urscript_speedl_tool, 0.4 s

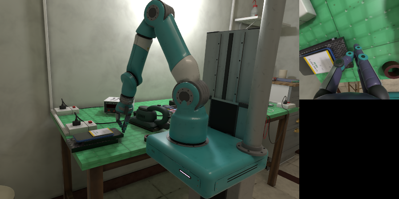R -119 314 839, -22 97 14, 94 17 29, 0, tips 0 15 118, 10 17 132, -10 17 132. Camera 360, 1 21 98, 100 -4 0

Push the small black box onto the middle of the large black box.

speedl(in_tool([-0.009, -0.019, 0.011, 0.01, 0.00, 0.00]), a=5)
rq_move(255)
set_thumb([0.000, 0.000, 0.000])
set_index([0.000, 0.000, 0.000])
set_middle([0.000, 0.000, 0.000])
